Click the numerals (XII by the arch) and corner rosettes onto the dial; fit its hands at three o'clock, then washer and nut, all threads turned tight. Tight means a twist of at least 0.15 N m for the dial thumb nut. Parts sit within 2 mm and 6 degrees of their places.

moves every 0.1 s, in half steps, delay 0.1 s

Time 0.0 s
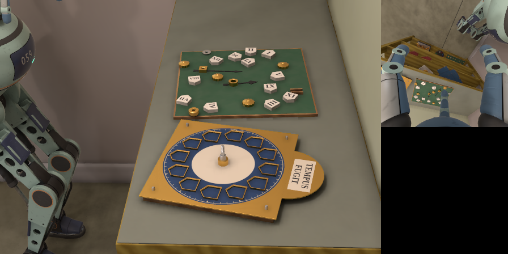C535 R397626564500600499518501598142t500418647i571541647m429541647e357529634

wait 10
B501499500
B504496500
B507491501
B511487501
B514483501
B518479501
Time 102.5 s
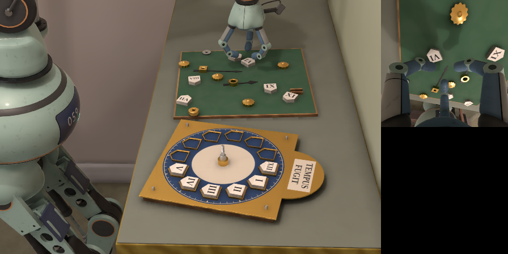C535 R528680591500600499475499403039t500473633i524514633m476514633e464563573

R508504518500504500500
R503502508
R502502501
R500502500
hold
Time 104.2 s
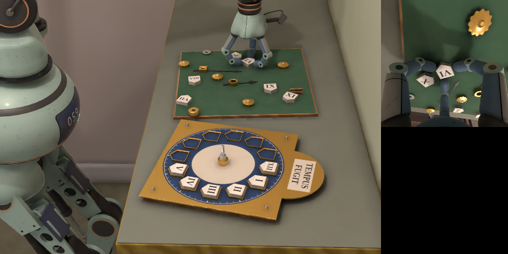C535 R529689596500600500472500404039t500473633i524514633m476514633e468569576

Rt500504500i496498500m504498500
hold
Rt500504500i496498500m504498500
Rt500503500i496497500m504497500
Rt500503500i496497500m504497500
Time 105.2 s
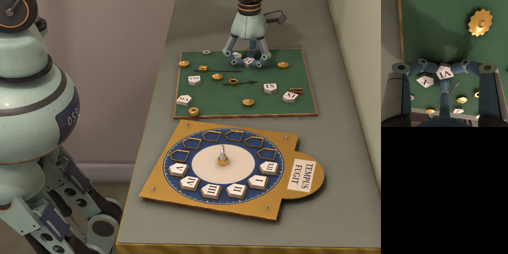C535 R529690596500600500472500404027t500478632i518511632m482511632e468569576

R500492500i491494495
R500488500
R500484500
R500482500
R500482500500502500500
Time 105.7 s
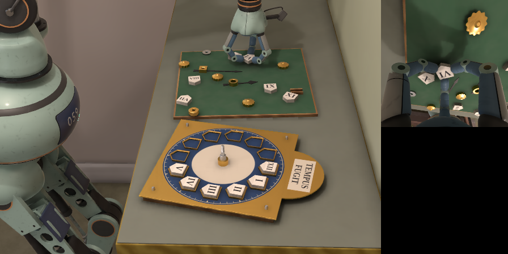C535 R529686596500600500472500404027t500478632i519511632m482511632e466567575

R500486500
R500490500
hold
hold
hold
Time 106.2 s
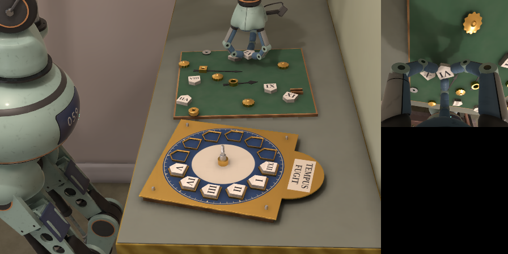C535 R529684596500600500472500404027t500478632i519511632m482511632e465566575

R499498497500492500500
R498498495500484500500
R494498487500476500500
R491498479500468500500m509493494
R488496471502462501500
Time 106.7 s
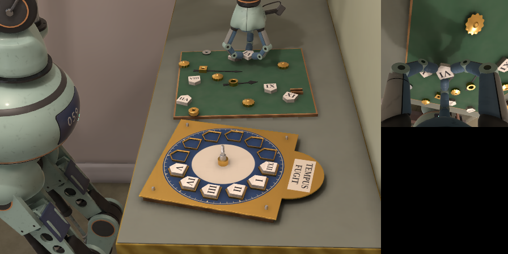C535 R528683593500600500489500401027t500478632i519511632m482511632e465565574

R486496466502460501500
R482494458500460500500
R478494452500462500500
R475494445500462500500
R473496438500462500500
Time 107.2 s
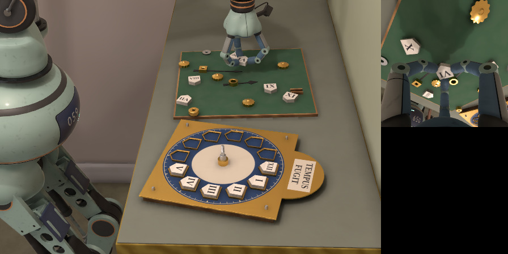C535 R522682581500600500526500403027t500478632i518510632m482511632e461560567

R471496432500462500500
R468496425500462500500
R464494417499462502500
R462494412499460502500i493495495m508492494
R459496408500460500500
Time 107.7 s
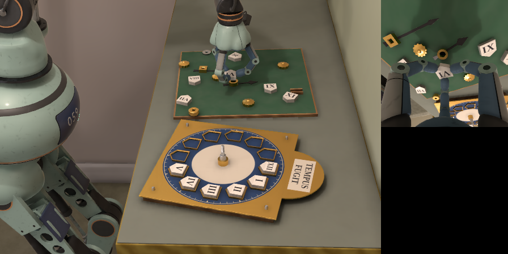C535 R513681559500600500559500419027t500477632i518510632m482511632e456553557

R459496408500462500500
R458496406499460502500
R461496404500460500500
R460498406500460500500
R461498409498462499500m507491494
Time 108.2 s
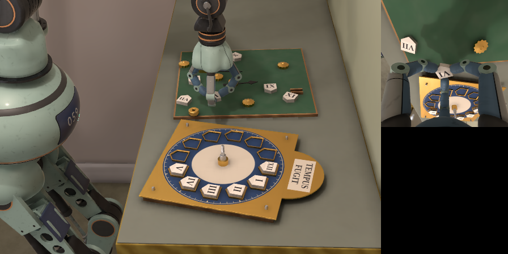C535 R502680534500600501584500445027t500477632i517510632m482511632e450549545

R461500409497462501500
R463500414499460502500
R467502422500460500500
R468504429500460500500t500508495i495494496
R472504435499460502500
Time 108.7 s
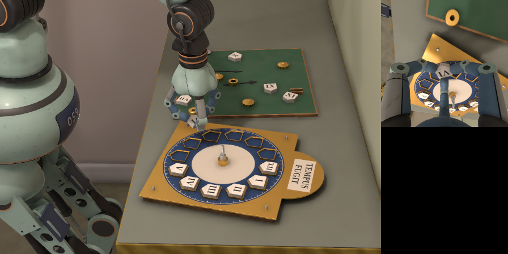C535 R493680511500600501598500479027t500476633i517510631m482510632e446549535

R476504441498460499500
R478504448498462499500
R480506458500462500500
R484506464500460500500t500509495i495495498m507491494
R489506470500462500500
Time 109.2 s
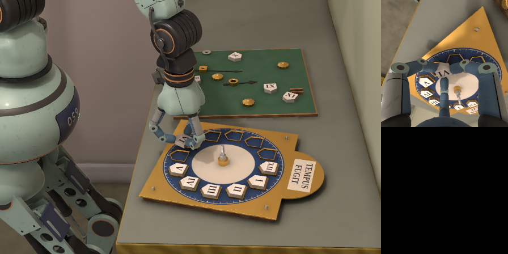C535 R487682498500600500599500516027t500476633i517509631m482510632e445550528

R491506479499466502500
R493506484497470501500
R495508491498480499500t500506496i499497499m504493496
R497508497500492500500
R500506500t500507496m504494496
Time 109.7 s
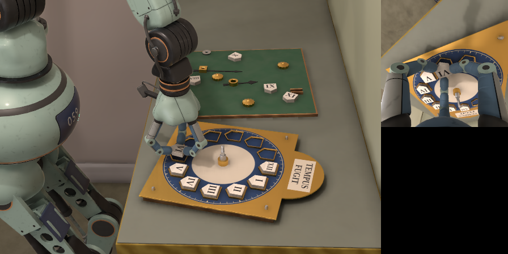C535 R485684494500600500593500538027t500476633i517509632m481510632e445551526

hold
R500502500
hold
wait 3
R502502501
R504506501
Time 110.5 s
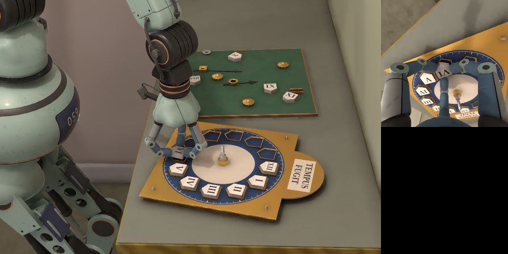C535 R485684494500600500593500538027t500476633i518509632m481510632e446552526

R503508503
R501506503500502500500
R499506502
R500506500
R500506500
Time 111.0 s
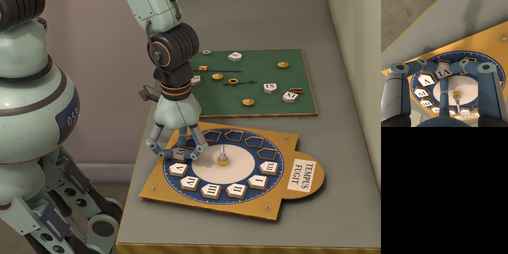C535 R486686495500600500593500537027t500476633i518508632m482510631e447553525

Rt500506497m503495498
Rt500502499i499500500m501498500
Rt500499500i500501500m499501500
Rt500496500i502502500m497502500
hold
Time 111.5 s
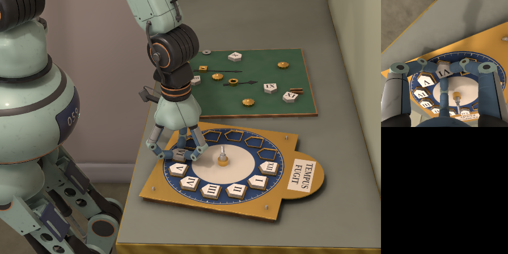C535 R486686495500600500593500537028t500475633i518509632m481510632e447553525

Rt500498500
Rt500501500i503502501
R500500500i502502501m499501501
hold
Rt500501500
Ri500501500
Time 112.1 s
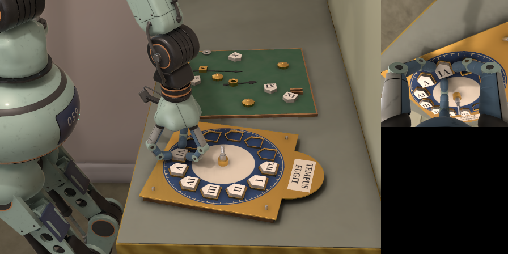C535 R486687495500600500593500537035t500474633i522512633m478512632e447553525

hold
R500494500
R500488500
R498488499
R496490500
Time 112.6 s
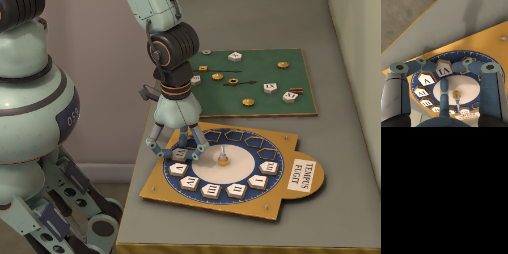C535 R485685495500600500593500537035t500474633i522512633m478512632e446552526

R496494500
R498498499
hold
Rt500506500i495497500m505497500
Rt500512500i489494500m510494500
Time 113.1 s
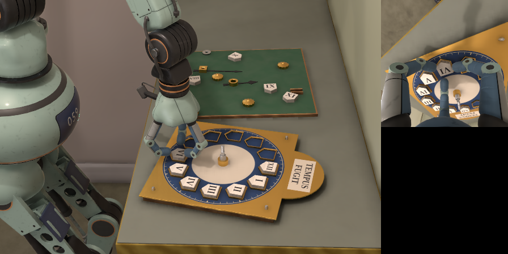C535 R485684495500600500593500537032t500476633i521512633m479512633e445551526

Rt500511500m510494500
Rt500500499i498499499m502499499
Rt500502498i495497497m505497497
Rt500503500i498499500m503499500
Rt500503501
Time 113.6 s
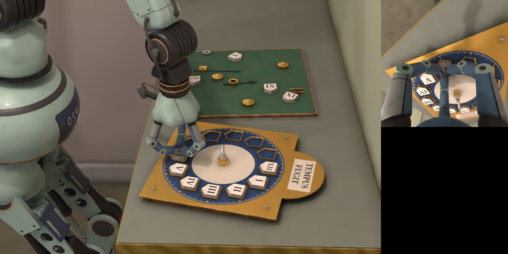C535 R485684495500600500593500537011t500486632i511506631m489506631e445551526

Rt500499501i500500501m500500501
Rt500503498i495497497m505497497
R500504500t500500499i499500500m500499500
R500506500t500503499i497498498m503498498
R500510500t500500502i502501502m498501502
R500514500i502501501
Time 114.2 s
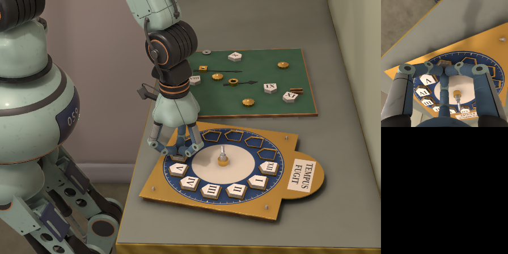C535 R485685494500600500593500537005t500488631i508505631m492504631e446552526

R500516500t500500501
R500524500
R500532500i502501502m498501502
R500538500t500498502m498501502
R502540501t500501501i498499500m502499500
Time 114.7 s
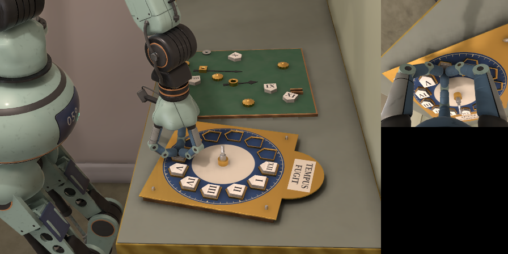C535 R485686494500600499593500537006t500489630i509506630m491505630e447553525

R502542501t500503500i495497499m505497499
Rt500506499i492495497m508495497
Rt500505501
hold
Ri493497500m506498500
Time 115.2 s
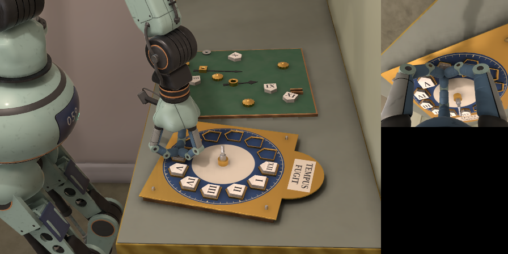C535 R485687494500600499593500537001t500491626i508504626m493503626e447553525

Rt500503502
R498528499502500501500t500500503i496499502m503499502
R498518499t500496505i501502505m497503505
R500506500t500493506i505504506m493505506
R499494502t500487506i510507506m489508506
R500482506500504500500t500477507i519512506m483511505
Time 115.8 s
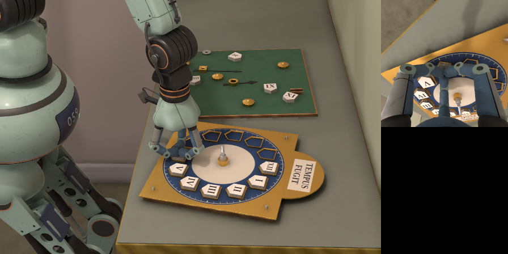C535 R485686495500600500593500537011t500486630i511506630m489506630e446553525

R498476514500510500500t500479505i518511503m484510503
R500474528500520500500t500492501i508504501m492504501
R501478541500528500500t500502498i500500499m498501500
R503482557500534500500t500505498
R503488572500538500500m501499500
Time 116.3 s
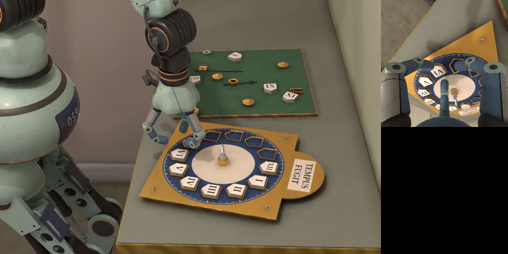C535 R485680504500600500599500517041t500472633i525514633m476514633e443547532

R504492588499540502500
R503494594501538503500
R504498598502538501500
R504500598501540498500
R504502598500540500500
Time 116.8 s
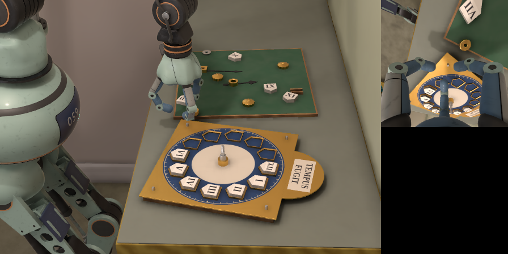C535 R486679529500600499598500480039t500473633i524514632m476513633e442544544

R502504591502538501500
R504506577502538501500
R502506564502538501500
R501506546500532500500
R502506533501524498500
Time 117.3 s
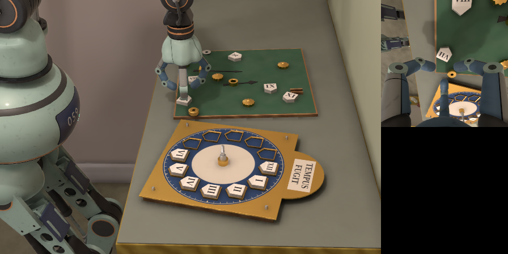C535 R487680549500600499586500449039t500473633i524514632m476513633e443543552

R501506520503514499500
R501504509502506501500
R499502502500502500500
hold
R500500500
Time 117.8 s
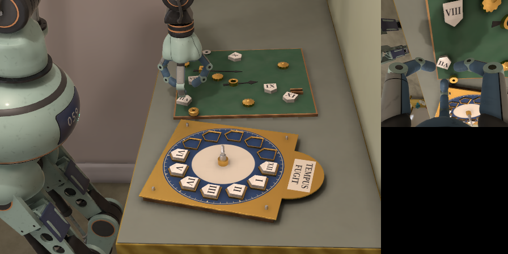C535 R487681552500600500582500443039t500473633i524514632m476513633e444544553

hold
hold
R500510500
R500520500
R500526500
R500526500500502500500
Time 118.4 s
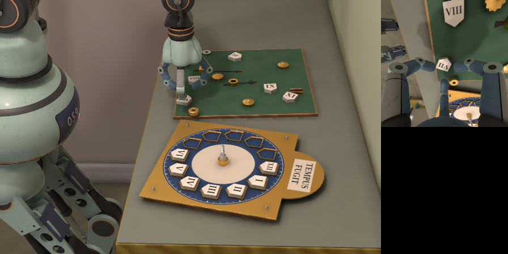C535 R487684552500600500582500443039t500473633i524514632m476513633e446546553

R497526501
R497522501
R500516500
R500510500
hold
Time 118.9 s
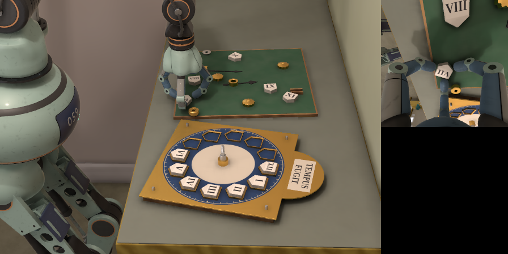C535 R487690552500600500582500442039t500473633i524514632m476513633e450549553

R500502500
Rt500505500i496498500m505498500
hold
Ri496498500m505497500
Rt500503500i496497500m505497500
Rt500500499i500499500m500500499
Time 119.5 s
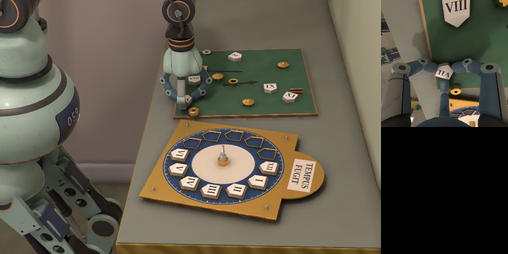C535 R487690552500600500582500442030t500477633i521512633m480512633e451549553

Rt500501498i496498498m504498497
R500500500t500504497i492496495m508495494
Rt500505497i490495494m510495494
Ri491496495m509495495
R500496500
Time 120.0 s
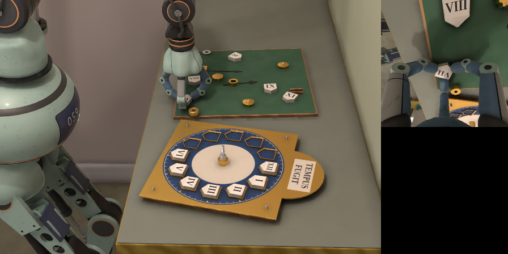C535 R487690552500600500582500442028t500478632i519511632m481510632e451549553

R500492500
R500488500
R500484500
R500480500
R500482500
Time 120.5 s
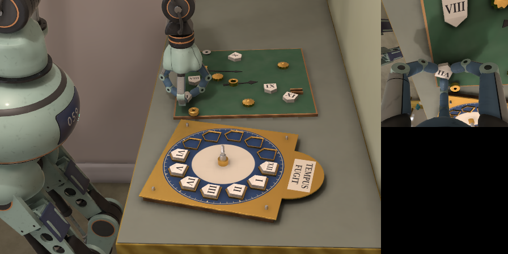C535 R487687552500600500582500442027t500478632i519511632m481510632e448547553

R500486500
R500490500
hold
hold
hold
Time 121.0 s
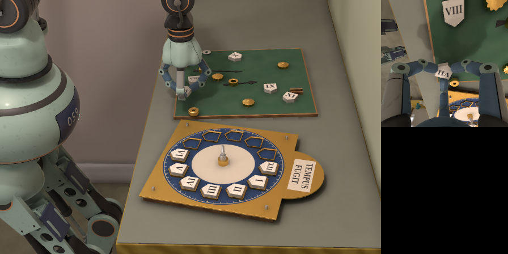C535 R487684552500600500582500442027t500478632i519511632m481510632e446545553

R501498498500496500500
R500496496500490500500
R501496492500480500500
R501496487500472500500
R503494482500466500500
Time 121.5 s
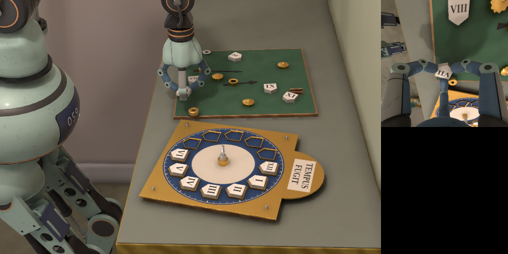C535 R487683550500600500589500454027t500478632i519511632m481510632e445545553

R503492475500464500500
R503492471500462500500
R503494467500460500500i491495495m510497495
R502494462500462500500t500506497i490494494m511496494
R505494457500462500500
